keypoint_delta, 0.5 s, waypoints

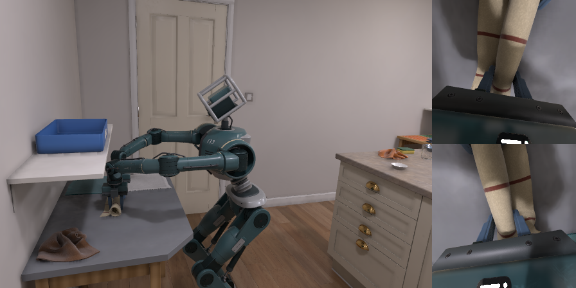R -475 648 1421, 1 99 -11, -98 -1 -21, 38. L -451 649 1299, -2 100 9, 98 0 20, 39. Base. Camera 1426, 1 24 97, 100 -4 0

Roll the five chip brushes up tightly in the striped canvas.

R499501500497500500506501501 L500501500495500499505500501 B500500500
